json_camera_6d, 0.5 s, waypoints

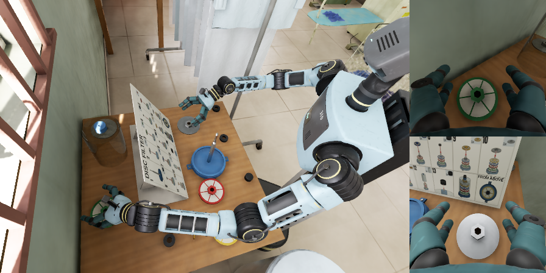R -75 -104 996, -79 61 6, -53 -73 43, 95, tips 19 -56 131, 19 56 131, -19 56 131, -19 -56 131. L -355 229 714, -87 -2 48, 33 -75 57, 95, tips 19 56 131, 19 -56 131, -19 -56 131, -19 56 131. Base. Camera 848, 13 -57 -81
{"right": {"position": [-0.075, -0.104, 0.996], "rotation": [-0.305, -0.303, -0.903, -0.531, -0.733, 0.425], "gripper": 0.095, "thumb": [0.019, -0.056, 0.131], "index": [0.019, 0.056, 0.131], "middle": [-0.019, 0.056, 0.131], "ring": [-0.019, -0.056, 0.131]}, "left": {"position": [-0.355, 0.229, 0.714], "rotation": [-0.351, -0.664, -0.660, 0.335, -0.748, 0.574], "gripper": 0.095, "thumb": [0.019, 0.056, 0.131], "index": [0.019, -0.056, 0.131], "middle": [-0.019, -0.056, 0.131], "ring": [-0.019, 0.056, 0.131]}, "base": [0.000, 0.000, 0.000]}

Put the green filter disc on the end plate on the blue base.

{"right": {"position": [-0.080, -0.074, 1.038], "rotation": [-0.318, -0.318, -0.893, -0.495, -0.748, 0.442], "gripper": 0.055, "thumb": [0.019, -0.035, 0.131], "index": [0.019, 0.034, 0.131], "middle": [-0.019, 0.034, 0.131], "ring": [-0.019, -0.034, 0.131]}, "left": {"position": [-0.355, 0.229, 0.714], "rotation": [-0.351, -0.664, -0.660, 0.335, -0.748, 0.573], "gripper": 0.095, "thumb": [0.019, 0.056, 0.131], "index": [0.019, -0.057, 0.131], "middle": [-0.019, -0.057, 0.131], "ring": [-0.019, 0.057, 0.131]}, "base": [0.000, 0.000, 0.000]}
